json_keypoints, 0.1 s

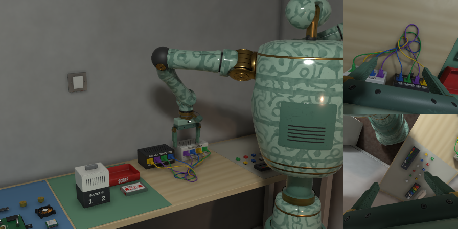R 344 55 366, 0 0 -100, 0 100 0, 110. L 206 504 149, 0 -1 -100, -70 72 0, 110. Base. Camera -1538 72 812, 92 27 -28, 27 -96 -1
{"right": {"points": [344.1, 55.3, 485.6, 344.0, -9.7, 365.6, 344.1, 120.3, 365.6]}, "left": {"points": [205.7, 505.1, 269.1, 160.5, 551.1, 148.8, 251.1, 457.9, 149.4]}, "base": [0.0, 0.0, 0.000]}

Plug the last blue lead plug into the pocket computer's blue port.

{"right": {"points": [344.1, 55.3, 485.6, 344.1, -9.7, 365.6, 344.1, 120.3, 365.7]}, "left": {"points": [193.1, 484.6, 281.7, 147.3, 529.8, 161.4, 237.9, 436.6, 162.1]}, "base": [0.1, 0.2, 0.000]}
